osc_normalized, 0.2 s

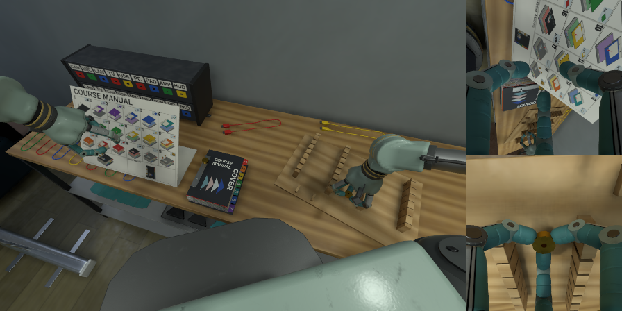R 297 -464 45, 1 0 -100, 98 18 0, 18, tips 0 -18 132, 15 8 132, -15 7 132. L 546 253 235, 30 -33 -89, 94 25 23, 40, tips 0 28 147, 24 -14 146, -24 -14 146. Base. Head -13 52. Camera 98 -18 649, 60 -14 -79, -23 -97 0

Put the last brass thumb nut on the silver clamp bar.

[0.172, 0.184, 0.138, -0.008, 0.005, 0.208, 0.95, 0.000, 0.000, 0.000, 0.000, 0.000, 0.000, 0.000, 0.000, 0.000, -0.002, 0.000, 0.001, 0.000, 0.000, 0.000, 0.43, 0.000, 0.000, 0.000, 0.000, 0.000, 0.000, 0.000, 0.000, 0.000, 0.000, 0.000, 0.000, 0.000, 0.000]
